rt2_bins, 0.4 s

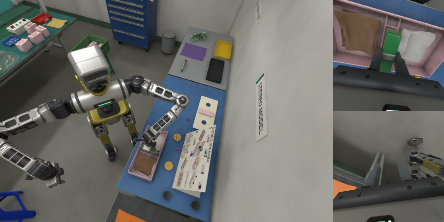R 331 -360 953, 0 0 -100, -100 1 0, 40. L 363 160 880, -1 0 -100, -71 70 0, 29. Base. Camera 694 29 1932, -44 30 -84, 45 89 8

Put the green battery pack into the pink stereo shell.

0 128 128 128 128 128 128 162 129 126 120 128 128 128 223 128 128 128
